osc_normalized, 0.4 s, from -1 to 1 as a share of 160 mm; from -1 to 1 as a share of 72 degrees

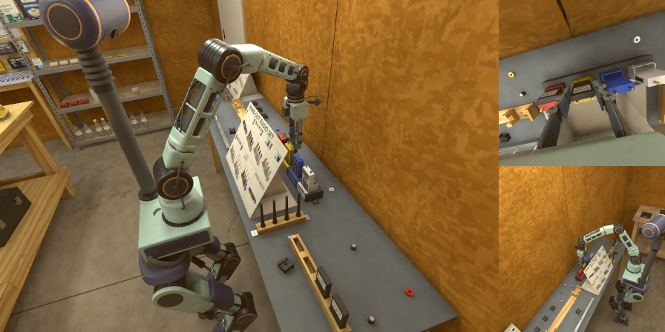R 525 186 992, 0 0 -100, -1 -100 0, 50. Base. Camera 114 -658 1590, 18 77 -61, 95 -30 -9

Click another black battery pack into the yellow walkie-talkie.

[-0.003, 0.005, -0.153, 0.000, 0.000, 0.000, 0.41, 0.000, 0.000, 0.000]
